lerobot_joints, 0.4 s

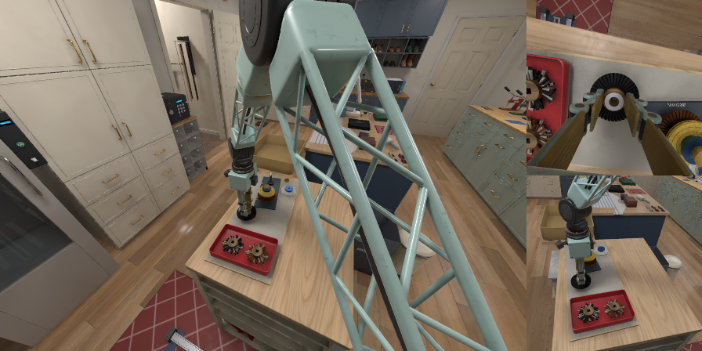R joints -44 42 101 0 37 -48, 598 550 73, 1 0 -100, 100 4 1, 42. Torso joints 154. Camera 61 243 719, 75 30 -59, 37 -93 0
{"j1.pos": -44.1, "j2.pos": 41.8, "j3.pos": 100.6, "j4.pos": -0.4, "j5.pos": 37.4, "j6.pos": -48.1, "grip.pos": 24, "t1.pos": 153.8}

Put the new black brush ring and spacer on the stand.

{"j1.pos": -40.9, "j2.pos": 40.2, "j3.pos": 92.5, "j4.pos": -0.1, "j5.pos": 47.2, "j6.pos": -53.0, "grip.pos": 19, "t1.pos": 153.9}
